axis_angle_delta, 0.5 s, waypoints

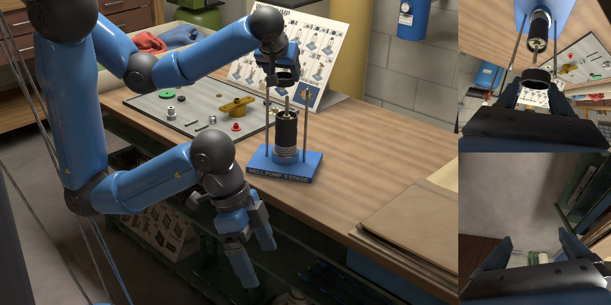R 293 -495 133, 24 -27 -93, 75 66 0, 94. L 619 -58 277, 50 44 -75, -66 75 0, 57. Base. Camera -105 -1170 794, 40 78 -49, 89 -46 -2

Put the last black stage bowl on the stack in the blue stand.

right position: 0.0 0.0 0.0
left position: 1.1 0.0 -3.2; rotation: -0.07 -0.21 0.97 0.8; gripper: 5.2
base: 0.0 0.0 0.0
